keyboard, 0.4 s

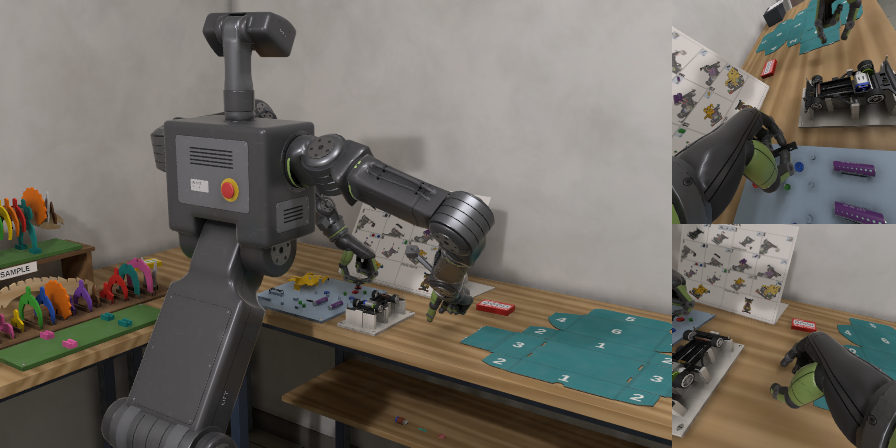R 232 617 1696, -28 86 44, 67 -15 73, 17, tips 15 24 124, 15 70 125, 7 44 74, -10 40 66, -21 39 60. L 60 624 1932, -1 99 -13, -99 1 11, 1, tips 18 -35 106, 19 -56 108, 7 -45 63, -10 -42 56, -22 -41 51. Base. Camera 664, 0 23 97, 100 0 0

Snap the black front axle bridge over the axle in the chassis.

L> d19 r11 s31 q19 x1
